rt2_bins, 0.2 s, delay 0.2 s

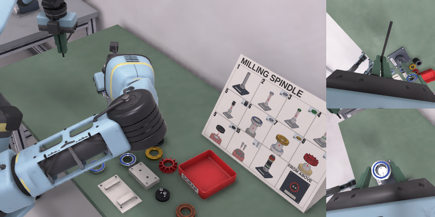R 538 19 213, 17 62 -77, 97 -26 1, 54. L 496 216 272, 1 0 -100, 66 -75 1, 4. Base. Camera -9 -892 1006, 49 59 -64, 77 -64 1

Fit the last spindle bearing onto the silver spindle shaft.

0 129 126 114 128 128 128 154 128 128 128 128 128 128 255 128 128 128
